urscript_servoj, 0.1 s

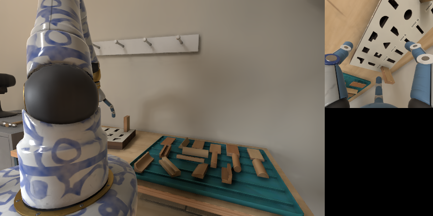R joints -54 28 -19 103 8 37 15, 470 305 141, 22 8 -97, 93 29 23, 130, tips 0 -73 147, 63 37 147, -64 36 147. Torso joints 586. Base. Camera -145 -261 314, 93 35 -15, 35 -93 3
servoj([-0.9356, 0.4971, -0.3307, 1.8031, 0.1396, 0.6460, 0.2552])
rq_move(22)
set_thumb([0.000, -0.073, 0.147])
set_index([0.063, 0.037, 0.147])
set_middle([-0.064, 0.036, 0.147])
set_torso([0.586])
set_base([0.000, 0.000, 0.0000])

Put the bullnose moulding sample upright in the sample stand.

servoj([-0.8799, 0.4728, -0.3764, 1.8683, 0.2235, 0.6782, 0.3833])
rq_move(12)
set_thumb([0.000, -0.077, 0.147])
set_index([0.065, 0.038, 0.146])
set_middle([-0.066, 0.037, 0.147])
set_base([0.000, 0.000, -0.0002])
